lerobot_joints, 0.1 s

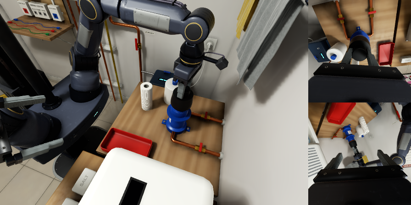R joints 16 -17 -2 118 47 75 99, 333 -166 312, 33 84 -43, -82 48 32, 110. L joints -33 44 -40 55 6 89 173, 571 158 228, 0 0 -100, -15 -99 0, 43. Torso joints 474. Camera 641 -250 615, -27 60 -75, 90 43 2
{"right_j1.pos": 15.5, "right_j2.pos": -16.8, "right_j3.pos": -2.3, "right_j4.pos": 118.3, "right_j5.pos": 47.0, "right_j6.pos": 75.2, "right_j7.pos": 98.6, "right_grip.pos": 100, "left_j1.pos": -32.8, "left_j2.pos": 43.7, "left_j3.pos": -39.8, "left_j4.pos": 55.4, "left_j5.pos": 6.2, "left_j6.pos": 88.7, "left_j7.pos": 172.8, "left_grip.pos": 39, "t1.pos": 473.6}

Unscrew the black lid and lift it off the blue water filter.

{"right_j1.pos": 15.4, "right_j2.pos": -16.8, "right_j3.pos": -2.1, "right_j4.pos": 118.2, "right_j5.pos": 46.8, "right_j6.pos": 75.0, "right_j7.pos": 98.4, "right_grip.pos": 100, "left_j1.pos": -32.2, "left_j2.pos": 42.8, "left_j3.pos": -40.1, "left_j4.pos": 49.3, "left_j5.pos": 6.0, "left_j6.pos": 95.1, "left_j7.pos": 172.6, "left_grip.pos": 27, "t1.pos": 473.7}
